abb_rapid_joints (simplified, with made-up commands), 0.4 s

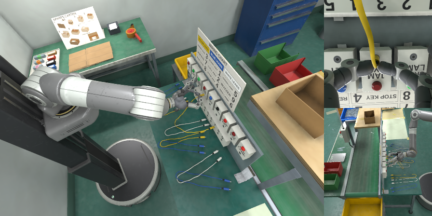R joints 46 87 30 111 4 -95 -93, 686 -107 970, 97 -14 -19, 15 99 7, 6, tips 0 -19 159, 30 93 176, 0 10 161, -30 93 177. Torso joints 986. Base. Camera 287 -576 1781, 17 53 -83, 87 -48 -13
MoveAbsJ [46.1,87.2,30.0,111.5,3.9,-94.9,-92.5], v10, fine, tool0;
g_MoveTo 6.1;
Set_thumb [0.0,-19.0,158.9];
Set_index [30.3,93.2,176.2];
Set_middle [0.0,10.4,161.2];
Set_ring [-30.3,93.1,176.8];
Set_torso [986.0];
Set_base [0.0,0.0,0.0];

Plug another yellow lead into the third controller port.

MoveAbsJ [44.4,75.4,30.1,120.5,12.7,-80.9,-97.1], v150, fine, tool0;
g_MoveTo 36.9;
Set_thumb [0.0,-31.4,158.9];
Set_index [30.3,116.1,163.6];
Set_middle [0.0,28.7,160.2];
Set_ring [-30.3,114.6,164.3];
Set_base [0.1,0.0,0.0];
